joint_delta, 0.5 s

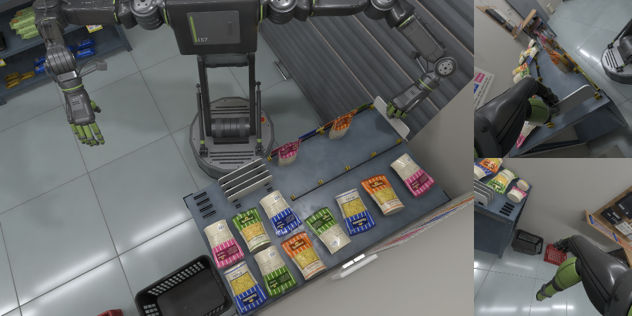R joints 78 93 -62 121 88 -68 19, 401 -379 245, -1 1 -100, 98 19 -1, 96, tips 15 -12 123, 21 106 124, 4 106 125, -13 107 122, -28 104 102. L joints 73 93 -94 55 144 -81 -114, 304 630 91, 11 -1 -99, -45 89 -6, 0, tips 15 -39 125, 24 -53 126, 7 -54 125, -10 -41 61, -21 -40 55. Torso joints 463. Base. Camera 915 100 1170, -39 -4 -92, 1 100 -4

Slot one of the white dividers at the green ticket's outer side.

Rt500500500i500500500m500500500r500500500l500500500 L484498483508522528490500t501494498i499503499m500503499r500500500l500500500 B500500500
